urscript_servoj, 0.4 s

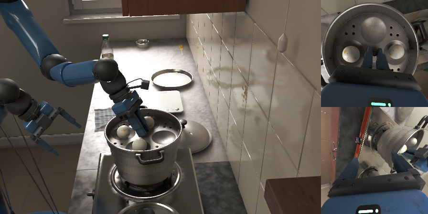R joints 6 7 132 21 -105 42, 515 -182 279, 54 29 -79, 42 72 55, 94. L joints -27 48 64 -11 -84 -158, 726 -70 269, 49 -3 -87, -7 -100 0, 16. Torso joints 802. Base. Camera 1089 -996 928, -27 82 -50, 96 29 -3
servoj([0.0997, 0.1164, 2.3081, 0.3621, -1.8339, 0.7294]) # right
rq_move(0) # right
servoj([-0.4788, 0.8381, 1.1099, -0.1998, -1.4691, -2.7663]) # left
rq_move(213) # left
set_torso([0.802])
set_base([0.000, 0.000, 0.0000])

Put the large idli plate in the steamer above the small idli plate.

servoj([-0.4787, 0.8399, 1.1096, -0.1997, -1.4707, -2.7667]) # left
rq_move(177) # left
set_base([0.000, 0.000, -0.0002])
